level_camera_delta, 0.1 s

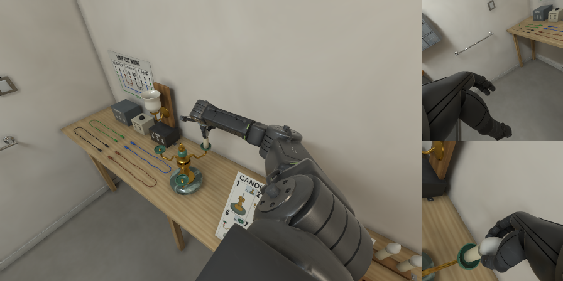R -25 531 651, -1 100 -1, 24 1 97, 23, tips 11 19 104, 20 54 106, 5 54 105, -8 34 48, -18 35 44. L -461 495 -111, 16 96 22, 80 0 -60, 65, tips 13 -1 104, 20 -78 106, 5 -78 105, -8 -34 55, -18 -33 50. Base. Head -53 41. Camera 1593, 0 66 75, 100 0 0

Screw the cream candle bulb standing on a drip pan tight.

R498498499500478500501t499499500i500501500m500501500r500499500l500499501 L499500499500500500499t500500500i500501500m500500500r500500500l500500500 B500500500
